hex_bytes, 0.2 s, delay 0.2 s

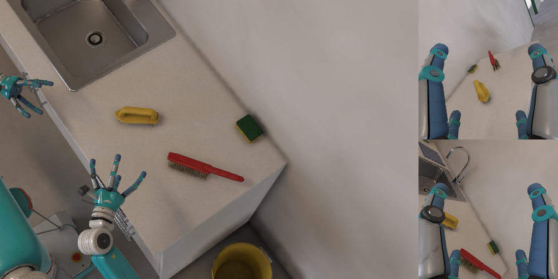R -125 1388 493, 20 7 98, 98 4 -21, 126, tips 0 -73 123, 72 0 123, 0 72 123, -72 0 123. L -411 1551 784, 93 7 -36, -34 -21 -92, 126, tips 0 73 123, 73 0 123, 0 -73 123, -73 0 123. Camera 1775, 9 92 39, 100 -9 0

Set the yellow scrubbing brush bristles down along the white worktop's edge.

7FD7FF7FB8008008000008008008008008008008008008008008008007ED7898B48457B87BE205800770801770800801800890801890800801
